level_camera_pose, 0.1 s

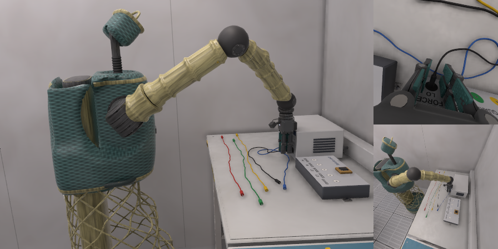R 443 533 1606, -1 100 0, 1 0 100, 30. Base. Camera 1441, -1 24 97, 100 5 0
R611633651499600500501500600030 B500500500

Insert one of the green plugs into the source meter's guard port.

R610632652
